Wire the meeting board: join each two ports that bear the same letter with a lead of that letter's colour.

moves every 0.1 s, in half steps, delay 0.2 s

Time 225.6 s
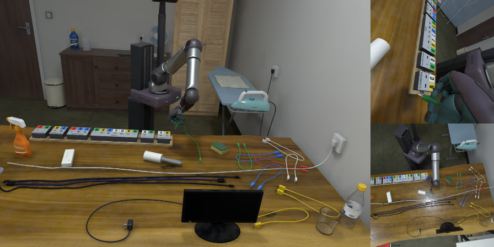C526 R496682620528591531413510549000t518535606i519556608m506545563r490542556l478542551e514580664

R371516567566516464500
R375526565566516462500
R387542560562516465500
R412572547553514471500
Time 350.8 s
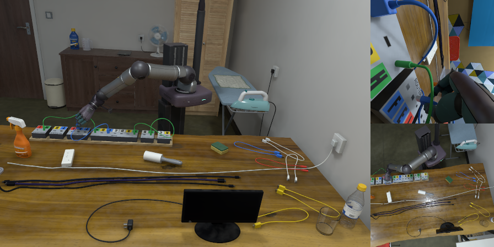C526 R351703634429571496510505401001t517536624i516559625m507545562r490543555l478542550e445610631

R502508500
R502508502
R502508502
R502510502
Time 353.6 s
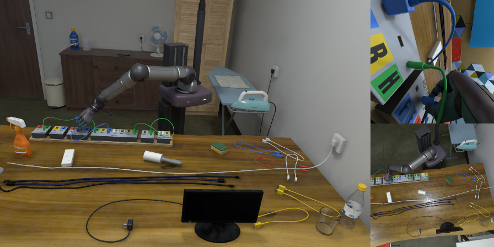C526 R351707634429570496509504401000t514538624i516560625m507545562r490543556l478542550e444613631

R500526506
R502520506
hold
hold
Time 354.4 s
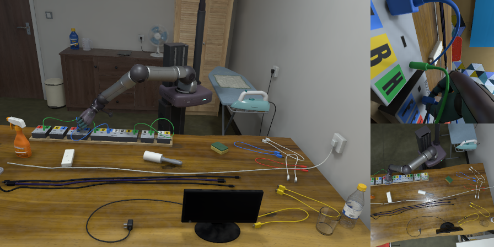C526 R351708634429570497509505401000t514538624i516560625m507545563r490543556l478542551e444614631

R558430503t500486501i499511500m500499504l500499503
R568418504r500500502l500500502
R552438501t500496500i500503500m500500502l500500502
Ri500499500m500500502
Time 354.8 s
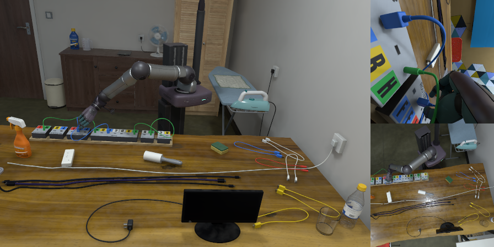C526 R358700634429570497509506401017t515525624i515569625m507544569r490541562l478540556e450604627

R506492502t500501500m500500502r500500502
Rm500500502l500499501
Rm500500502
Rm500500502
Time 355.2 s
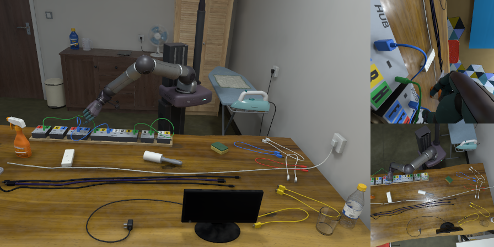C526 R362695634429571497509506401019t515523624i515570625m507544571r490540565l478540558e452600626

Rm500500502l501500501
Ri500501500
Rt500495501i500506502
Rt499484502i499518502
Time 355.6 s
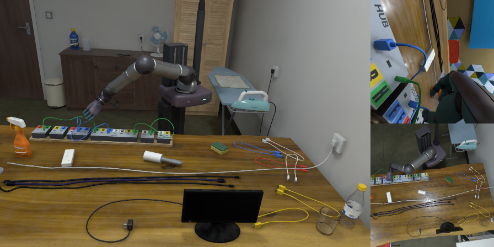C526 R362695634429571497509506401018t515524624i515570625m507544574r490540566l479539560e452600626

Rt500472501i500528500
Rt500470498i500528497
Rt501479496
hold
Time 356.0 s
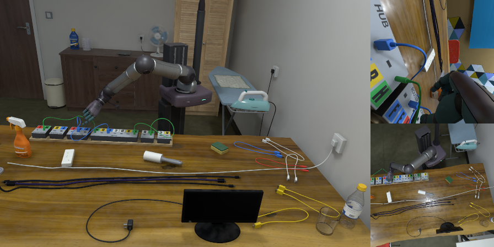C526 R362695634429571497509506401051t515503627i514593627m507544574r490540566l479539560e452600626

hold
hold
hold
hold
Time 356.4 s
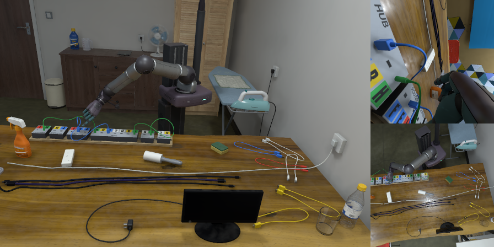C526 R362695634429571497509506401071t515488623i515604624m507544574r490540566l479539560e452600626

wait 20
R504484496t499508502i500495501
R507468488t500517500i500488501
R520446457500502496500t500517498i500488501
R534436422499504490500t500513494i500492499e565448471
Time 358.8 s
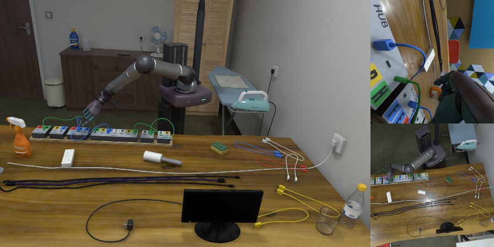C526 R363692634429571497509506401061t515495624i515598626m507544574r490540566l479539560e453598626

R546438387497504486500t500511488i500492490
R555450369497504484500t501510485i501489484
R561464361497504482500t501511488i501490483
R566472358499504482500t501512493i501491490
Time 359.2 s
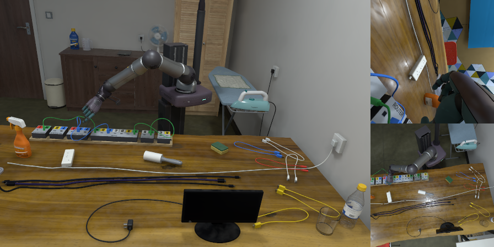C526 R370683617434575498507504400035t516513613i515582617m507544574r490540566l479539560e466589621

R579480368499506482500t501509498i501490497
R594482377497506482500t501504500i502489500
R610486394497506482500t501505500i501495500e585468485
R625488407497504480500t500503500i500498500e588466491
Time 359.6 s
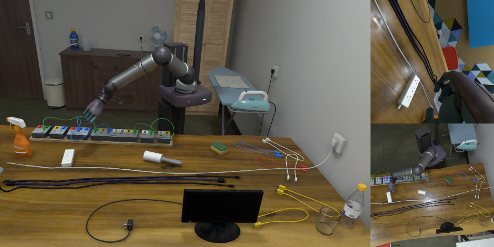C526 R386679590444583499504502400017t517524606i517568608m507544574r490540566l479539560e480583617

R634490421497504480500t499498499i500498499l500500499
R638490430497504480500t500499500i500497500l500499500
R643492440497506480500t500502500
R647494446497504480500
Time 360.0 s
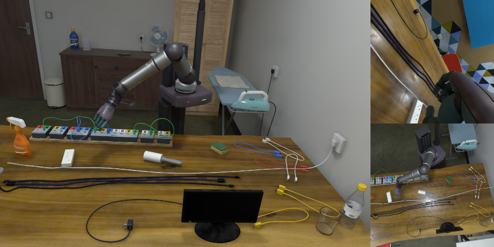C526 R406678577453588499502500400015t517525606i517566607m507544574r490540566l479539559e495576616

R650494452497504480500t500502499i500497499
R650494456497504482500t500505498i501494497m500500497r500500497l500501498
R650494460499506482500t501500500i500501500m499500500r500500501l500501500
R650496464499506482500t500499501r500500501
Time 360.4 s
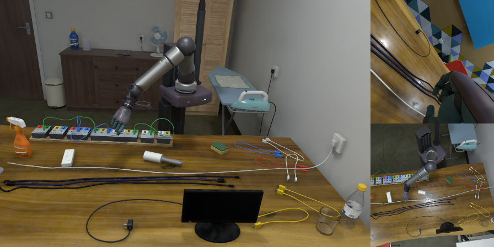C526 R433677567464593499499498400010t517529605i518563607m507544573r490540565l479539559e509569620

R650496466497504482500m500500502l500500501e562470533
R652496468497504482500t500499501e558474533
R653498472497504480500e552476535
R653498474497504480500
